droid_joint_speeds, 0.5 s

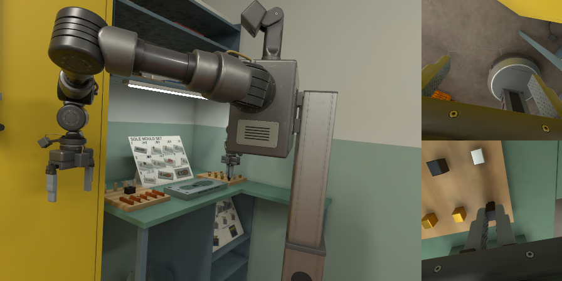R joints 91 83 -126 86 -55 2 20, 330 -661 58, 0 0 -100, -96 28 0, 12. L joints 101 45 -118 99 -69 5 143, 520 362 170, 0 0 -100, 0 -100 0, 110. Torso joints 868. Base. Camera -79 934 409, 32 -94 -9, -94 -33 8

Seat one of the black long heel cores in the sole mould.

[0.10, 0.02, 0.14, 0.19, -0.24, -0.09, 0.14, 1.00, 0.00, -0.01, 0.00, -0.01, 0.00, 0.00, -0.01, 0.00, 0.000, 0.000, 0.000, 0.000]
